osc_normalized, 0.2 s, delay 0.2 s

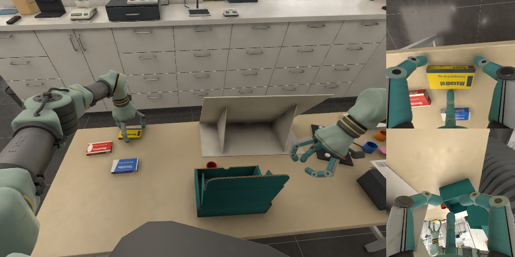R 494 -222 139, -22 45 -86, -82 39 42, 36, tips 0 -26 133, 23 13 132, -22 13 132. L 606 426 16, -4 -1 -100, 70 -72 -2, 101, tips 0 58 146, 51 -29 146, -51 -30 146. Base. Camera 106 19 623, 68 16 -72, 23 -97 0

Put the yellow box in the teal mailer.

[0.000, 0.000, 0.000, 0.000, 0.000, 0.000, 0.49, 0.000, 0.000, 0.000, 0.000, 0.000, 0.000, 0.000, 0.000, 0.000, 0.000, 0.000, 0.000, 0.000, 0.000, 0.000, -0.27, 0.000, -0.042, -0.002, -0.037, 0.028, 0.001, 0.041, 0.026, 0.001, 0.000, 0.000, 0.000]
